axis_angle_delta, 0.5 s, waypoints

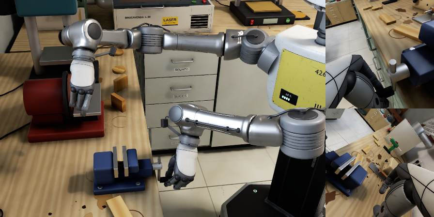R 737 -399 1036, 19 -9 -98, 59 81 4, 15, tips 16 29 122, 18 73 124, 7 46 80, -11 43 71. L 612 -158 816, 21 -35 -91, -58 -80 17, 1, tips 15 -30 135, 20 -45 132, 7 -49 68, -11 -46 60. Camera 1200 404 1645, -59 -59 -55, -72 70 1

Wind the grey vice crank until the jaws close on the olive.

right position: -0.1 0.0 0.1; rotation: -0.39 -0.06 0.92 0.2; gripper: 1.5; thumb: 0.0 0.0 0.0; index: 0.0 0.0 0.0; middle: 0.0 0.0 0.0; ring: 0.0 0.0 -0.1
left position: 0.5 0.8 0.6; rotation: -0.86 0.51 0.11 0.4; gripper: 0.0; thumb: -0.1 -1.6 -0.4; index: 0.3 1.3 -0.7; middle: 0.0 0.1 0.1; ring: 0.0 0.1 0.1
